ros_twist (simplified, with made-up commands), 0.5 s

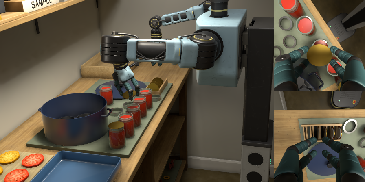R 454 -467 164, 0 8 -100, -5 100 8, 12, tips 19 -14 131, 19 15 131, -19 14 131, -19 -14 131. L 429 11 178, -11 -22 -97, -84 54 -2, 49, tips 19 33 131, 19 -33 131, -19 -33 131, -19 33 131. Base. Camera -155 1386 777, 34 -86 -37, -94 -35 -6

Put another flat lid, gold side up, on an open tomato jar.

right_twist: {linear: {x: 0.000, y: 0.000, z: 0.000}, angular: {x: 0.00, y: 0.00, z: 0.00}}
right_gripper: {position: 0.012}
right_thumb: {thumb_x: 0.000, thumb_y: 0.000, thumb_z: 0.000}
right_index: {index_x: 0.000, index_y: 0.000, index_z: 0.000}
right_middle: {middle_x: 0.000, middle_y: 0.000, middle_z: 0.000}
right_ring: {ring_x: 0.000, ring_y: 0.000, ring_z: 0.000}
left_twist: {linear: {x: -0.018, y: 0.121, z: -0.015}, angular: {x: 0.26, y: -0.21, z: -0.37}}
left_gripper: {position: 0.034}
left_thumb: {thumb_x: 0.000, thumb_y: 0.000, thumb_z: 0.000}
left_index: {index_x: 0.000, index_y: 0.000, index_z: 0.000}
left_middle: {middle_x: 0.000, middle_y: 0.000, middle_z: 0.000}
left_ring: {ring_x: 0.000, ring_y: 0.000, ring_z: 0.000}
cmd_vel: {linear: {x: 0.000, y: 0.000}, angular: {z: 0.000}}
